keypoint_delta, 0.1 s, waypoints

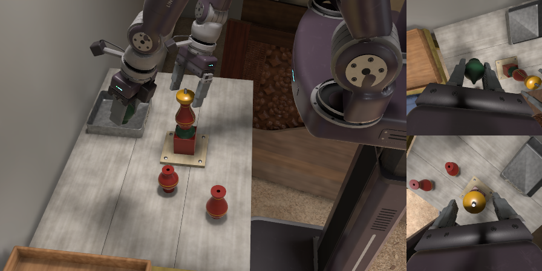R -21 676 851, -26 94 -22, -67 -1 75, 80. L -154 601 684, -31 95 8, 49 9 87, 40. Base. Camera 889, 2 70 72, 100 -4 0

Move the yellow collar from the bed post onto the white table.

R499499500480500523522501477 L499500500497499491506501508 B500500500
